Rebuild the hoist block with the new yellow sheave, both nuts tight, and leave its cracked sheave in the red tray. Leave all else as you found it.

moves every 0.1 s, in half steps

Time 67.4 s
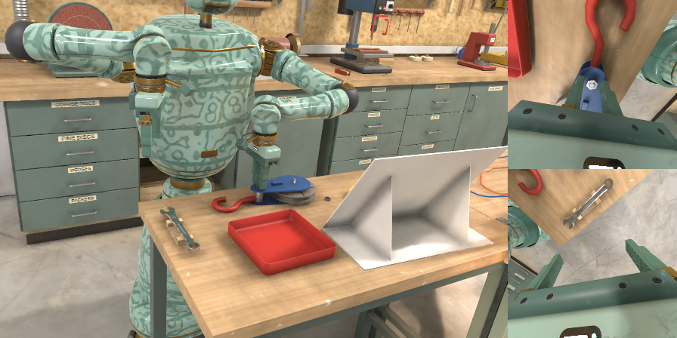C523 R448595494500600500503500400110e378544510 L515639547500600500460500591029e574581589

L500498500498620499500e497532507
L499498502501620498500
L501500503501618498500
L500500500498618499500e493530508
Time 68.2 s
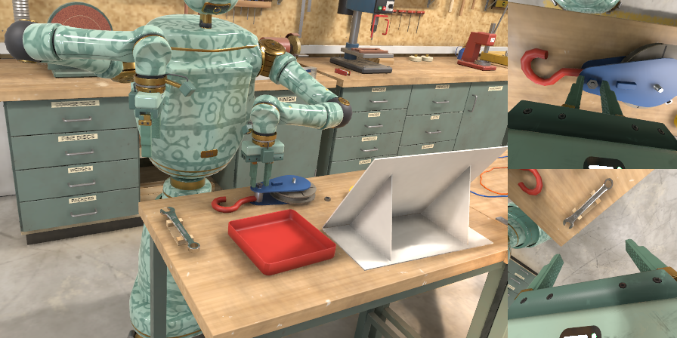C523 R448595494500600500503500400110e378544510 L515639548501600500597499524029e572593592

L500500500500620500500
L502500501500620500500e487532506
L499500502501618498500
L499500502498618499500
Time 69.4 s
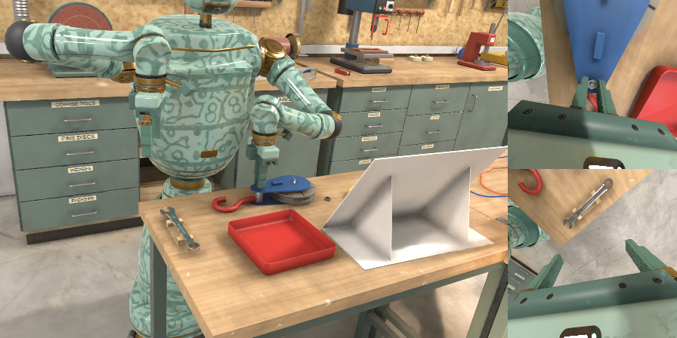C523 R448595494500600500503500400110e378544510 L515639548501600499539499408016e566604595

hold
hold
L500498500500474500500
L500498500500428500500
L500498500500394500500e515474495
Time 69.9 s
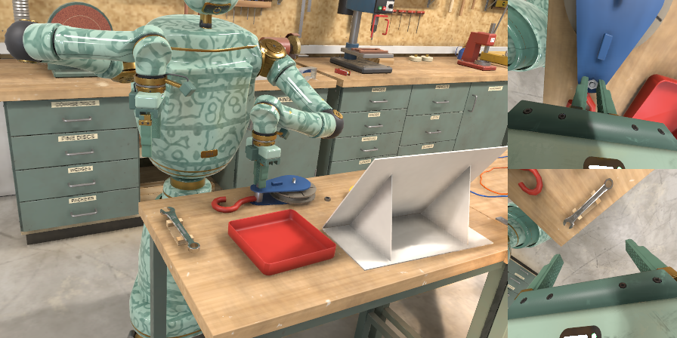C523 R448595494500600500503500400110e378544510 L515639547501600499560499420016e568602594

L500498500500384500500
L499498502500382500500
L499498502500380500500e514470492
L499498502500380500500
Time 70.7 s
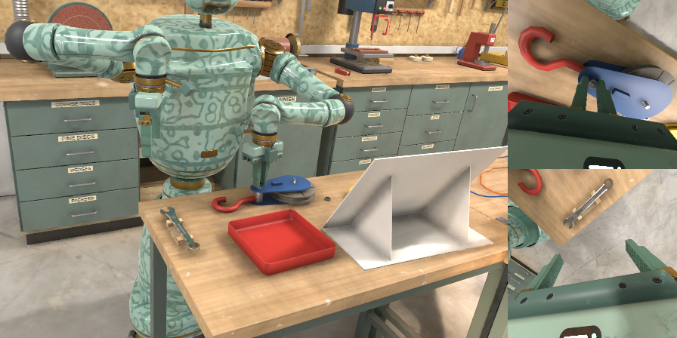C523 R448595494500600500503500400110e378544510 L515639547500600499569500572016e573589591

L499498502500380500500
L497498501500380500500e504474495
L497498501500382500500
L497498501499382502500
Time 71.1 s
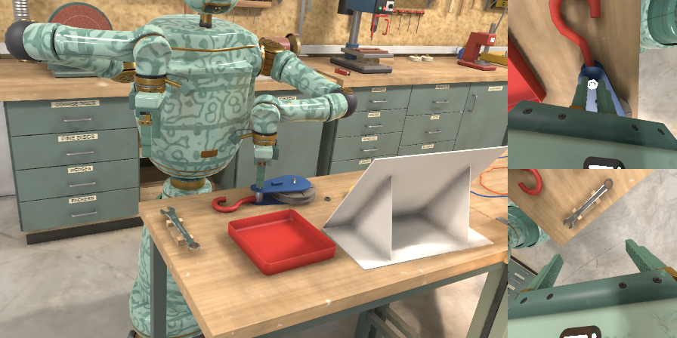C523 R449595494500600500503500400110e378543510 L515638547501600499489501599016e574583590

L497498501499382502500
L497498501499380502500
L497498501499380502500e502476494
L497498501500382500500
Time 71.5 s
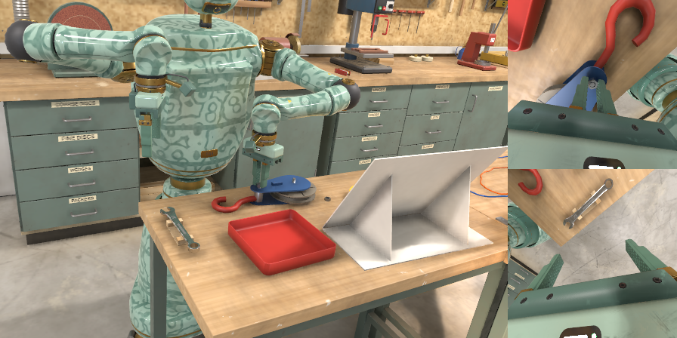C523 R448595494500600500503500400110e378543510 L515638547501600499417501556016e575577589

L497498501499382502500
L497498501499380502500
L497498501499380502500e500476496
L497498501501382503500
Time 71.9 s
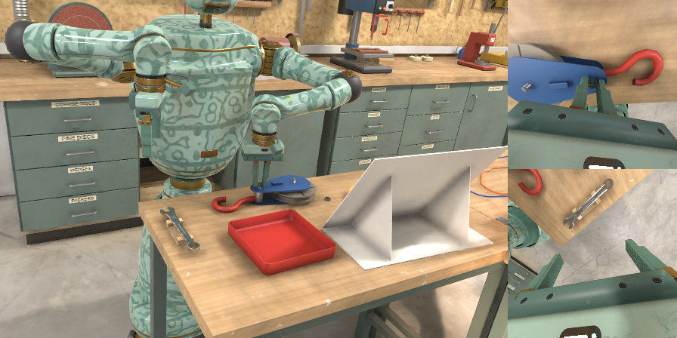C523 R448595494500600500503500400110e378544510 L515638547501600499404501472016e575571587

L497498501501382503500
L497498501499408502500
L497498501500452500500
hold
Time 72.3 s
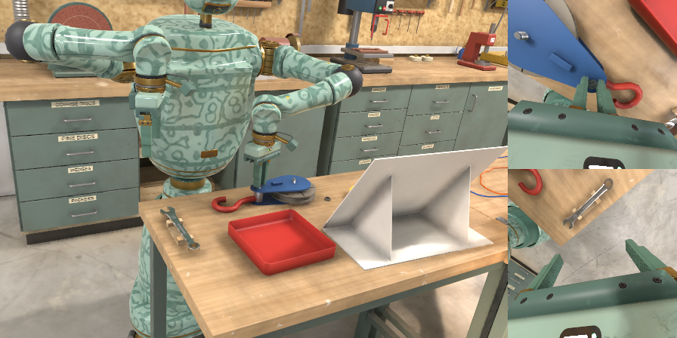C523 R448595494500600500503500400110e378544510 L515638547501600499439500421016e574566586

hold
hold
L497498501500502500513
hold
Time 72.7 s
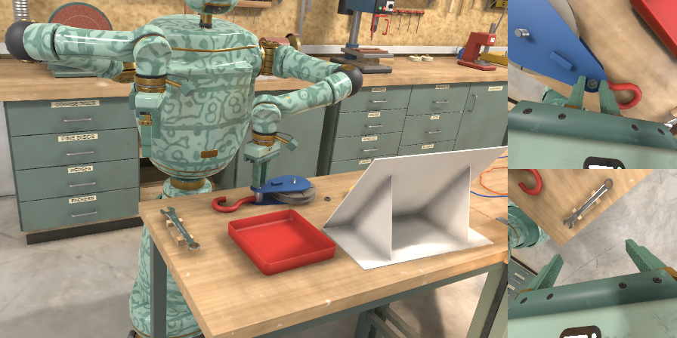C523 R448595494500600500503500400110e378544510 L515638548501600500440500420029e574566586

hold
hold
L502500501500526500500
L502500501500572500500e504524506
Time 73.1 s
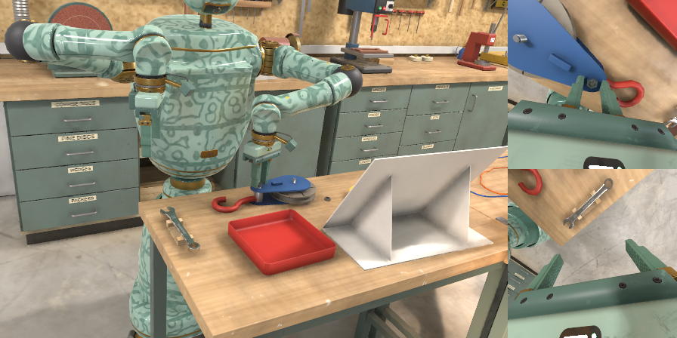C523 R448595494500600500503500400110e378544510 L515638547501600500429500429029e574567586

L500500500500606500500
L500500500500618500500
L500500500500620500500
L499500502500620500500e502532507
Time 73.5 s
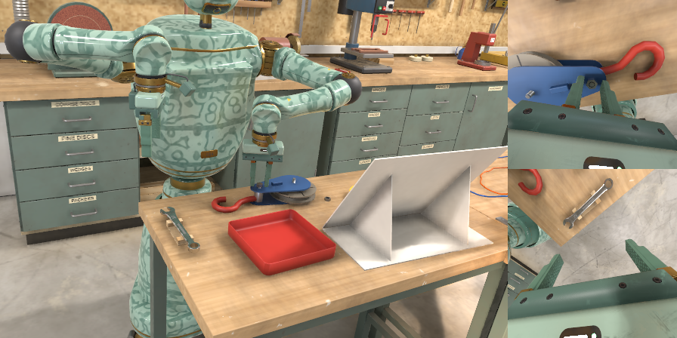C523 R448595494500600500503500400110e378544510 L515638547500600500400501507029e575573588

L499498502498620499500
L500498500498620499500
L500500500499618497500
L500500500501618498500e495532507
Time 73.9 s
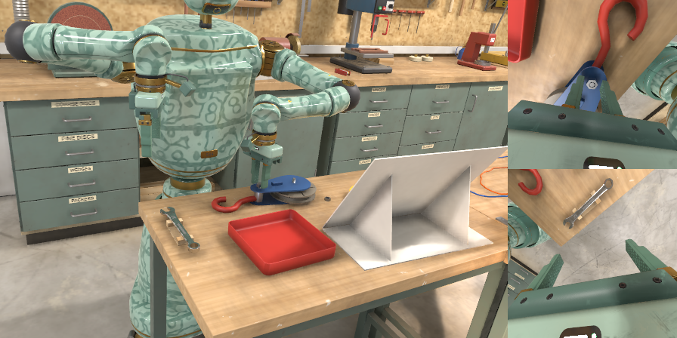C523 R448595494500600500503500400110e378544510 L515638547501600499441501581029e575578589

L499500502501620498500
L501500503500620500500
L500500500500620500500
L500500500498618499500e494532504
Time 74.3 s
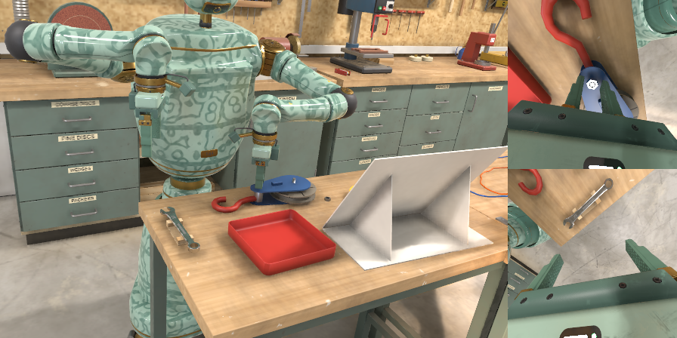C523 R448595494500600500503500400110e378543510 L515638547500600500514500599029e574585590

L500500500499618497500
L499500502501620498500
L499498502500620500500e491530507
L499498502500620500500
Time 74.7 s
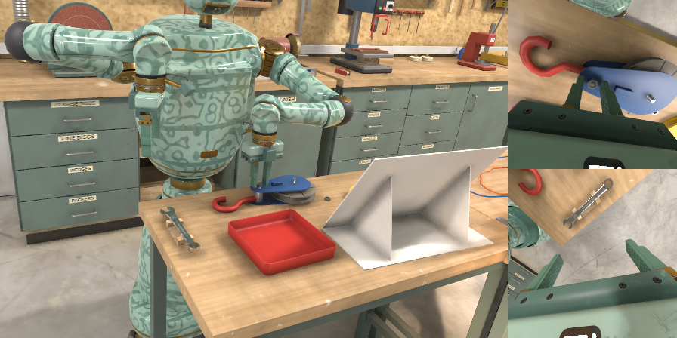C523 R448595494500600500503500400110e378544510 L515638548500600500590500543029e572591591

L502500501498618499500
L500500500498618499500e486534508
L500500500501618498500
L499500502501620498500e483534506
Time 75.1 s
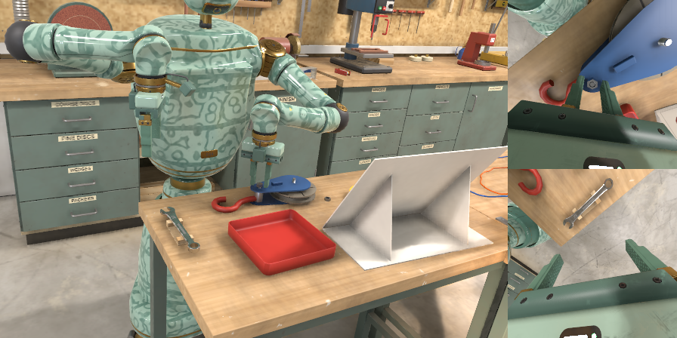C523 R448595494500600500503500400110e378544510 L515638547501600499591499459029e570597593

L500500500500620500500
L500500500500618500500
L500500500501592498500e485524505
L499500502501546498500
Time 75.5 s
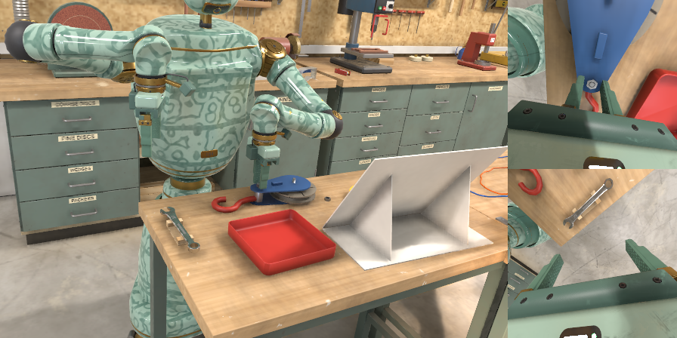C523 R448595494500600500503500400110e378544510 L515638547501600500540499408029e567604595

L499500502500512500500
hold
hold
L500498500500500500471
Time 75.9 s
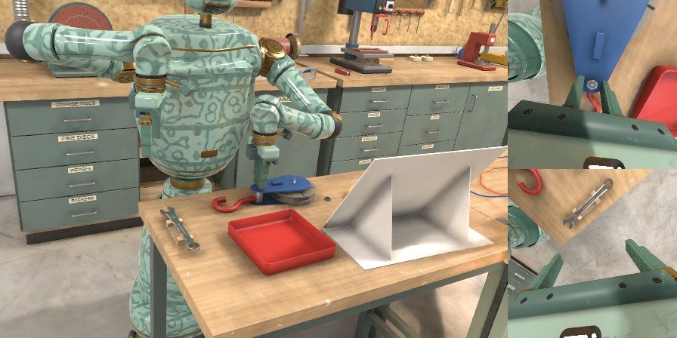C523 R448595494500600500503500400110e378544510 L515638548500600500539499408029e566604595

hold
hold
hold
L500498500498474499500
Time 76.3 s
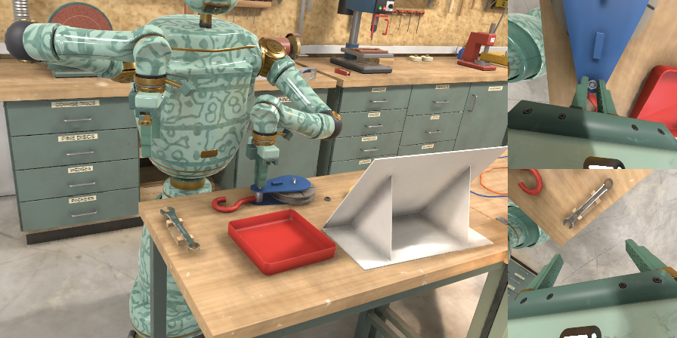C523 R448595494500600500503500400110e378544510 L515638547501600500540499408016e566604595

L500498500498428499500
L499498502500394500500e516472493
L499498502500382500500
L499498502499380502500
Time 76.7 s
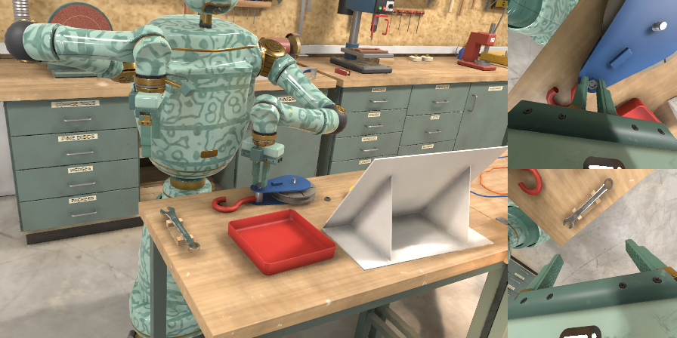C523 R448595494500600500503500400110e378544510 L515638547501600499592499461016e569599593

L499498502499382502500
L499498502500382500500e511472494
L499498502500380500500
L499498502500380500500
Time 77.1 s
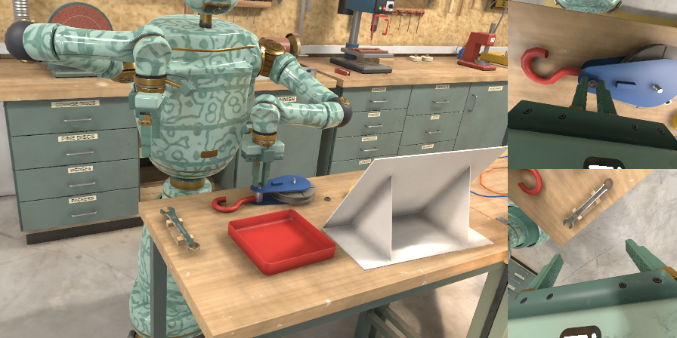C523 R448595494500600500503500400110e378544510 L515638547501600499593500536016e572592592

L499498502500382500500
L499498502499382502500e507474494
L499498502499382502500
L499498502499380502500
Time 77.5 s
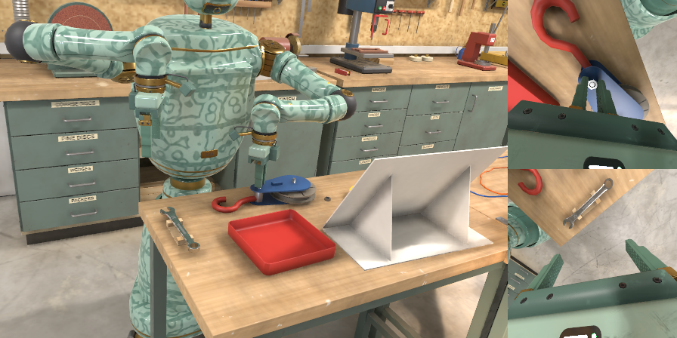C523 R448595494500600500503500400110e378544510 L515638547501600499523501597016e574586591

L499498502499380502500
L499498502500382500500e502474494
L499498502502382501500
L499498502499380502500
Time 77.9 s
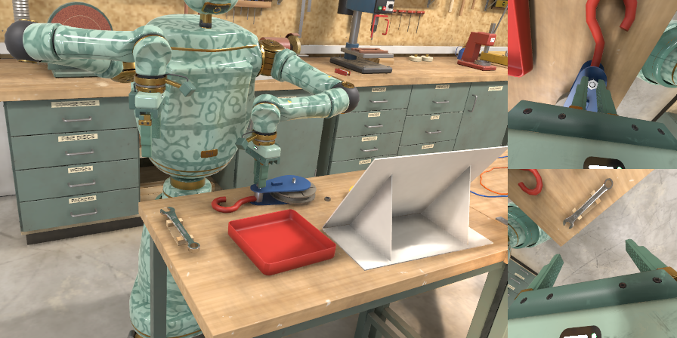C523 R448595494500600500503500400110e378543510 L515638547501600499440501580016e574580589

L497498501499380502500
L497498501501382503500
L497498501501382503500e500476494
L497498501499380502500
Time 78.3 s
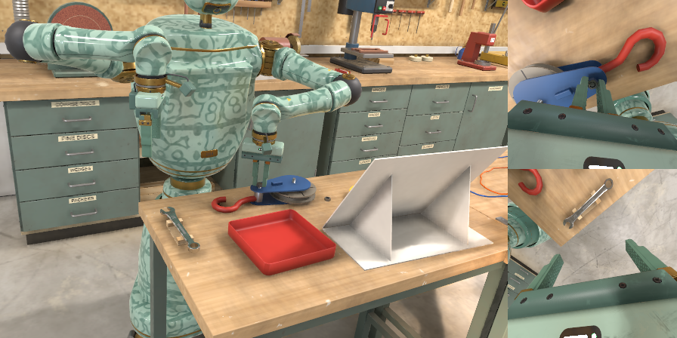C523 R449595494500600500503500400110e378544510 L515638547501600499401501517016e575573588

L497498501499380502500
L497498501499382502500
L497498501499382502500e497478497
L497498501499406502500
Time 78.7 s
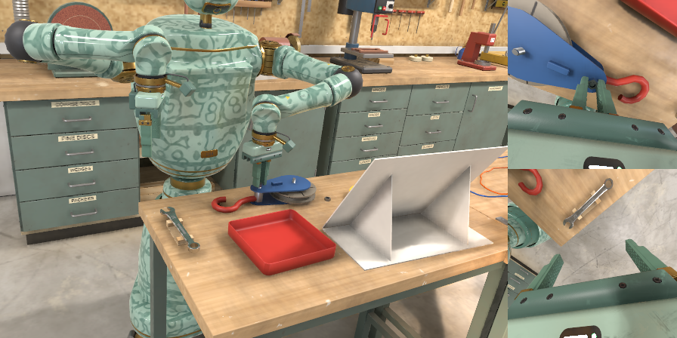C523 R448595494500600500503500400110e378544510 L515638547501600499430500429016e574568587

L499498502499452502500
hold
hold
L497500501502500501513
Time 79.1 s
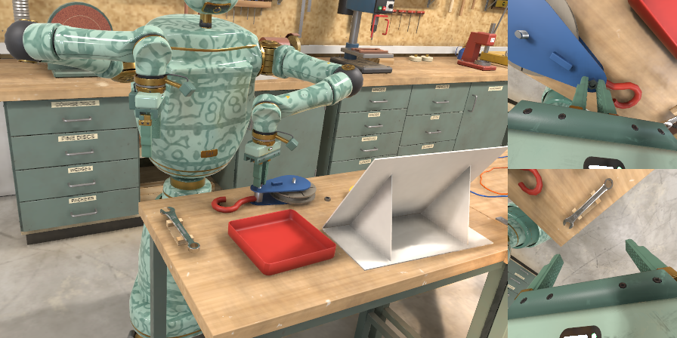C523 R448595494500600500503500400110e378543510 L515638547501600499439499421016e574566587

hold
hold
hold
L502498501500508500500
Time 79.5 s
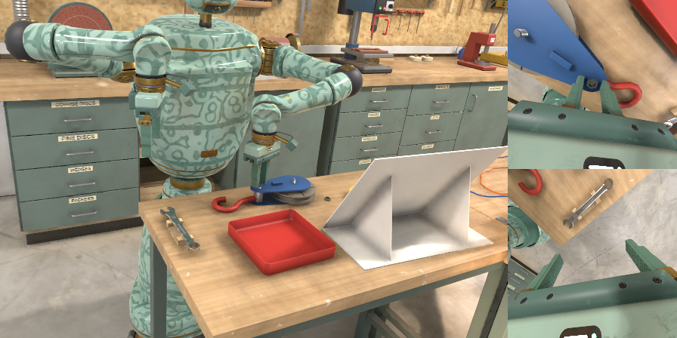C523 R448595494500600500503500400110e378543510 L515638547500600500439500421029e574567586

L502498501498540499500
L500498500498574499500
L499500502500592500500
L499500502501594498500
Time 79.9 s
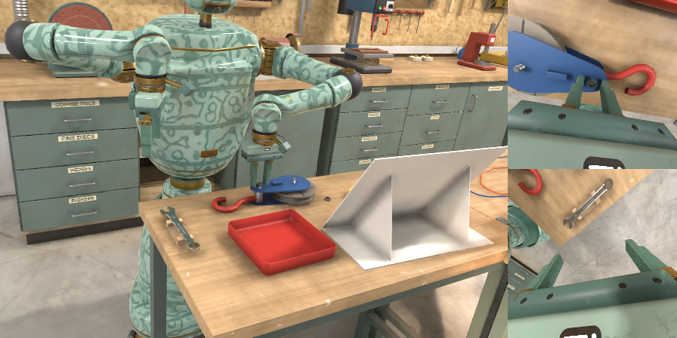C523 R448595494500600500503500400110e378543510 L515638548500600500407500463029e574569587

L500500500501594498500e499528502
L500498500500590500500
L500500500500558500500
hold
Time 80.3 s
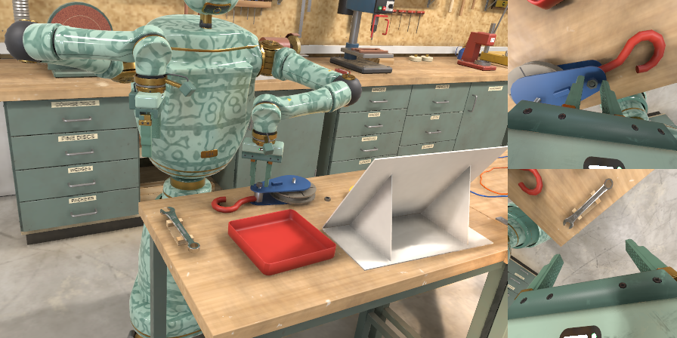C523 R448595494500600500503500400110e378544510 L515638547500600500401500512029e575574588

hold
hold
L501498503500500500471
hold
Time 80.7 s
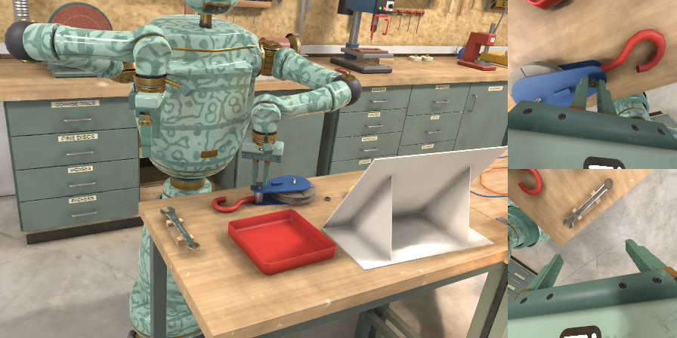C523 R448595494500600500503500400110e378544510 L515638548501600500401501514016e575574588

hold
hold
L497500501500494500500
L497500501500486500500
L499490502500486500500
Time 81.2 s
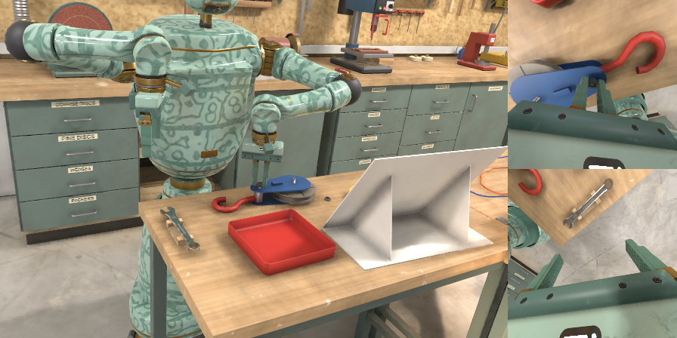C523 R449595494500600500503500400110e378544510 L515638547501600500400501509016e575573588

L499476502500492500500
L499472502
hold
L500496500
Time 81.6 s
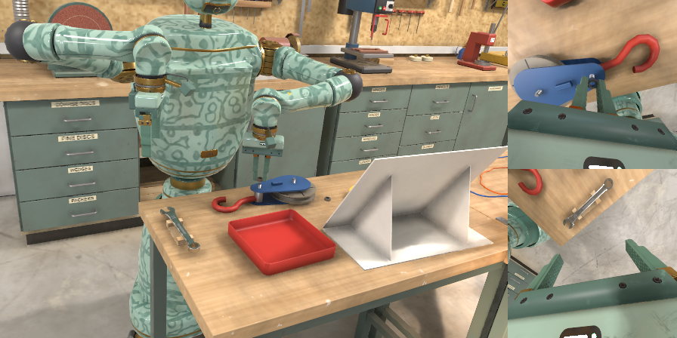C523 R448595494500600500503500400110e378544510 L515634548501600499400501506016e575570588

hold
hold
L471496519500532500500
L443498536500564500500
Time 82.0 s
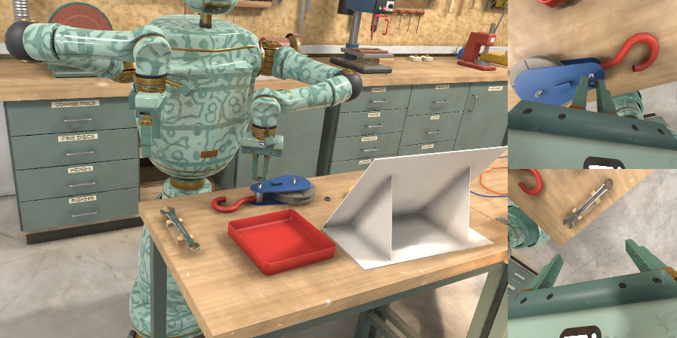C523 R449595494500600500503500400110e378544510 L513634549501600500401501514016e574570587

L441522537500578500500
L455548528500578500500e476562489
L471564519500566500500e481574499
L482566512500552500500
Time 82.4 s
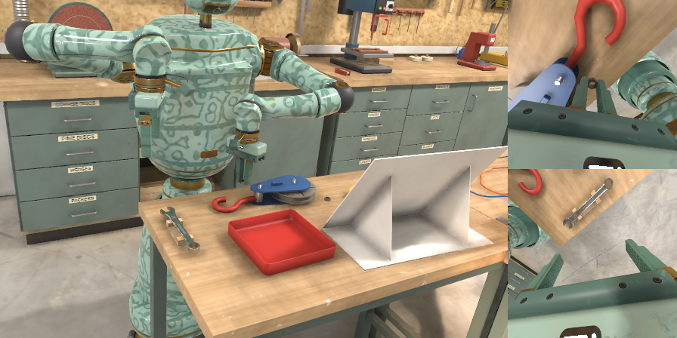C523 R448595494500600500503500400110e378544510 L503642555501600500422501563016e569581584

L491554507500530500500
L497540503
L499520502
hold
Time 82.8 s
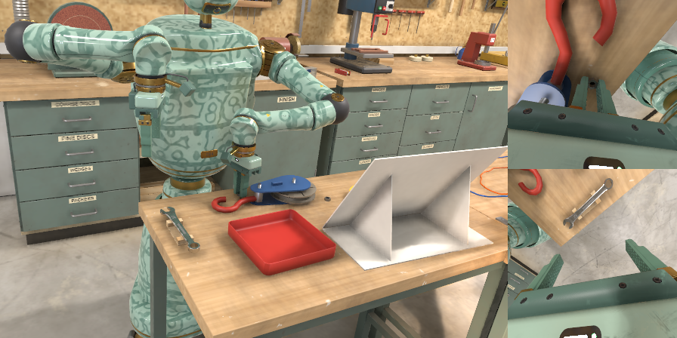C523 R448595494500600500503500400110e378544510 L502651556501600500432501573016e567588585

L499502502
L499502502500500500500
L499502502500500500513
hold
hold
